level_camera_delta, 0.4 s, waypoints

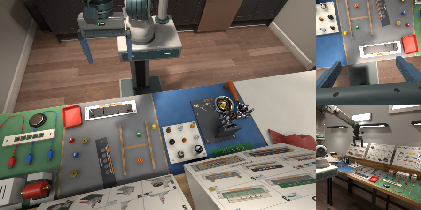R -129 348 367, 3 97 -22, -99 -1 -16, 110. Base. Camera 707, 5 87 50, 100 -6 0

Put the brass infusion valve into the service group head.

R511459364444505492500 B500500500
